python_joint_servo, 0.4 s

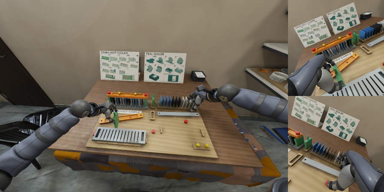R joints 73 84 -82 114 63 -47 61, 518 -370 979, 7 28 -96, 97 -26 0, 46, tips 15 5 124, 15 88 126, 6 44 75, -10 40 66, -21 39 60. L joints 47 39 -53 110 47 -67 48, 539 87 940, -7 -29 -95, -97 25 -1, 33, tips 15 -15 124, 15 -79 125, 6 -45 62, -10 -42 56, -22 -42 51. Torso joints 718. Base. Head -10 41. Camera 133 -15 1437, 74 -13 -66, -18 -98 0
right.servo_j([1.272, 1.461, -1.432, 1.989, 1.108, -0.819, 1.060])
right.gripper.move(0.046)
right.move_thumb(0.015, 0.005, 0.124)
right.move_index(0.015, 0.088, 0.126)
right.move_middle(0.006, 0.044, 0.075)
right.move_ring(-0.010, 0.040, 0.066)
right.move_little(-0.021, 0.039, 0.060)
left.servo_j([0.818, 0.689, -0.920, 1.924, 0.827, -1.178, 0.844])
left.gripper.move(0.033)
left.move_thumb(0.015, -0.015, 0.124)
left.move_index(0.015, -0.079, 0.125)
left.move_middle(0.006, -0.045, 0.062)
left.move_ring(-0.010, -0.042, 0.056)
left.move_little(-0.022, -0.042, 0.051)
torso.move(0.718)
base.move(0.000, 0.000, 0.000)
head.move(-0.178, 0.721)

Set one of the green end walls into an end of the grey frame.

right.servo_j([1.273, 1.461, -1.431, 1.989, 1.109, -0.821, 1.060])
right.move_index(0.016, 0.088, 0.126)
right.move_middle(0.006, 0.044, 0.074)
left.servo_j([0.734, 0.985, -0.835, 2.004, 1.038, -1.043, 0.701])
left.gripper.move(0.017)
left.move_thumb(0.017, -0.045, 0.117)
left.move_index(0.018, -0.049, 0.118)
left.move_middle(0.006, -0.045, 0.063)
